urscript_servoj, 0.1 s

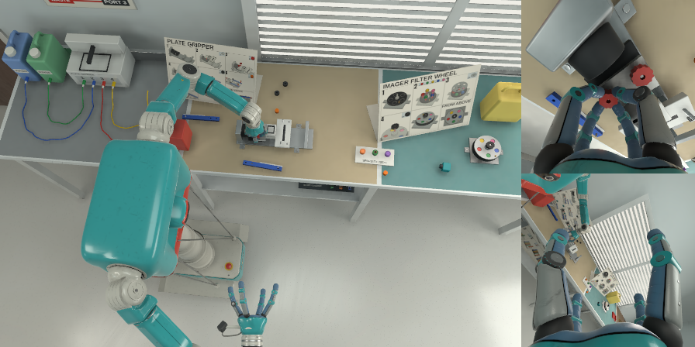R joints 40 42 9 97 128 -89 28, 419 -233 532, -10 99 -7, 92 12 36, 126, tips 0 -73 123, 72 0 123, 0 72 123, -72 0 123. L joints 2 66 -23 108 -121 77 122, 325 461 66, 4 0 -100, -10 100 0, 20, tips 0 17 123, 16 0 122, 0 -16 123, -17 0 122. Torso joints 618. Base. Camera 528 -316 1814, -9 32 -94, 99 10 -6
servoj([0.7035, 0.7324, 0.1561, 1.6898, 2.2411, -1.5524, 0.4906]) # right
rq_move(0) # right
set_thumb([0.000, -0.073, 0.123]) # right
set_index([0.072, 0.000, 0.123]) # right
set_middle([0.000, 0.072, 0.123]) # right
set_ring([-0.072, 0.000, 0.123]) # right
servoj([0.0295, 1.1511, -0.4016, 1.8837, -2.1170, 1.3430, 2.1368]) # left
rq_move(215) # left
set_thumb([0.000, 0.017, 0.123]) # left
set_index([0.016, 0.000, 0.122]) # left
set_middle([0.000, -0.016, 0.123]) # left
set_ring([-0.017, 0.000, 0.122]) # left
set_torso([0.618])
set_base([0.000, 0.000, 0.0000])

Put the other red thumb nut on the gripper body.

servoj([0.7045, 0.7321, 0.1552, 1.6881, 2.2406, -1.5527, 0.4900]) # right
servoj([0.0514, 1.2158, -0.4777, 1.8985, -2.0965, 1.2519, 1.6911]) # left
rq_move(244) # left
set_thumb([0.000, 0.002, 0.115]) # left
set_index([-0.004, 0.002, 0.111]) # left
set_middle([0.002, 0.005, 0.111]) # left
set_ring([0.001, 0.002, 0.112]) # left
set_base([0.000, 0.000, -0.0002])
